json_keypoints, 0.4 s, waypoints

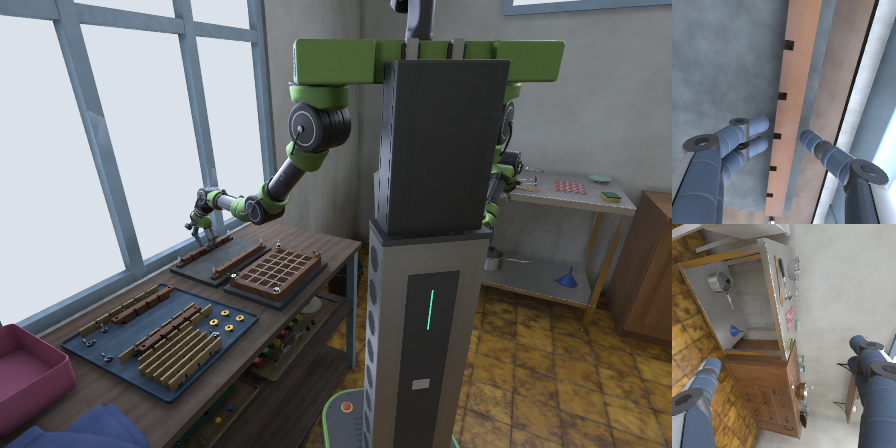R 432 -609 306, 65 -71 -28, 19 -21 96, 126, tips 0 -75 146, 12 74 147, -12 74 147. L 573 669 60, -1 0 -100, 57 82 -1, 31, tips 0 25 145, 12 -24 146, -12 -24 146. Base. Camera -791 317 721, 91 -14 -40, -15 -99 -1
{"right": {"points": [354.8, -523.2, 339.7, 418.7, -593.5, 236.2, 445.8, -623.6, 376.6], "thumb": [0.0, -74.9, 145.6], "index": [11.5, 73.7, 146.7], "middle": [-11.5, 73.7, 146.7]}, "left": {"points": [574.6, 669.0, 180.2, 587.6, 690.0, 60.0, 558.5, 647.7, 60.4], "thumb": [0.0, 24.9, 145.2], "index": [11.5, -23.6, 146.5], "middle": [-11.5, -23.5, 146.4]}, "base": [0.0, 0.0, 0.000]}

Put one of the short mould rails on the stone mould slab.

{"right": {"points": [354.8, -523.3, 339.7, 418.7, -593.6, 236.2, 445.8, -623.7, 376.6], "index": [11.5, 73.6, 146.8], "middle": [-11.5, 73.6, 146.8]}, "left": {"points": [536.6, 684.7, 212.2, 533.8, 709.4, 91.9, 537.7, 657.4, 92.4], "thumb": [0.0, 25.3, 145.2], "index": [11.5, -23.2, 146.4], "middle": [-11.5, -24.0, 146.4]}, "base": [0.0, -0.1, 0.000]}
